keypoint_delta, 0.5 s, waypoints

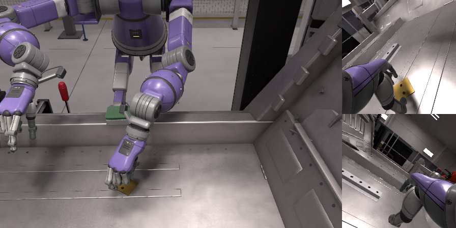R -365 471 517, -1 92 -39, -3 -39 -92, 47, tips 16 4 123, 15 89 124, 6 43 74, -10 40 66. L -134 631 532, 0 100 1, 53 -1 85, 39, tips 15 -10 115, 15 -84 116, 6 -44 74, -10 -40 66. Camera 947, 0 60 80, 100 0 0

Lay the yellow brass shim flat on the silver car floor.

R500500500500498496500502504t500501500i501500501m500500500r500500500 L500506500502500504498500496t500501500i500500500m500500500r499500500
